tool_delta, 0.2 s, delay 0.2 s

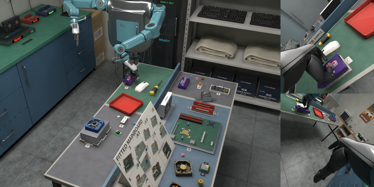R -475 975 2065, 1 100 0, 11 0 -99, 72, tips 15 -12 123, 15 106 124, 6 44 74. L -56 1093 1732, -7 100 6, -93 -9 35, 14, tips 17 -26 106, 17 -67 108, 6 -44 74. Base. Camera 1987, 1 58 82, 100 -1 0

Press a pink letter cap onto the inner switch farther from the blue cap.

R500500500500500500501t500501500i500500500m500500500 L499498506513493497499t499500499i500500500m500500500
